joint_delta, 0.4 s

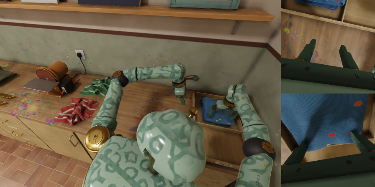R joints 105 9 -80 41 -138 121 -34, 677 -141 78, 0 0 -100, 40 -92 0, 109. L joints 121 31 -89 91 129 -93 20, 582 81 184, 23 -29 -93, -92 -37 -11, 60. Torso joints 219. Base. Camera -4 -46 738, 58 44 -68, 60 -80 -1

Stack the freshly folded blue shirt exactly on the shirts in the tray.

R508505465509508548478500 L501500500500501499500500 B500500500
